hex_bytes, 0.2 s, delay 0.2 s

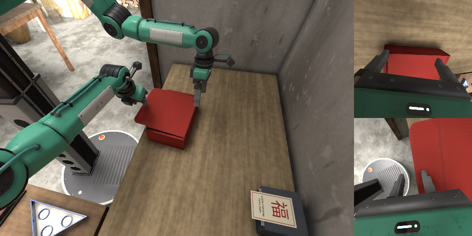R -172 533 517, 15 93 35, 95 -3 -32, 40. L 77 494 507, -4 96 -28, -31 -28 -91, 110. Base. Camera 633, -3 78 63, 100 3 0

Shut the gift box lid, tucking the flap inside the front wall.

7847E09267F57F87F6A317BB7999C3800800800000800800800
